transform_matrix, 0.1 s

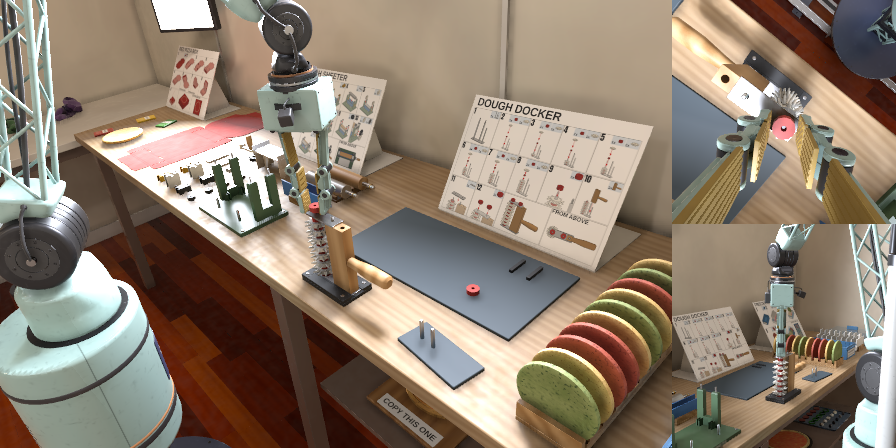R 489 -233 197, 0 0 -100, -49 87 0, 31. Camera -23 -1017 672, 50 71 -50, 76 -63 -13
matrix: -0.869 -0.495 -0.001 0.489 -0.495 0.869 0.000 -0.233 0.001 0.000 -1.000 0.197; gripper: 0.031

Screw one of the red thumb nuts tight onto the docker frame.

matrix: -0.642 -0.767 0.000 0.489 -0.767 0.642 -0.001 -0.233 0.000 0.000 -1.000 0.198
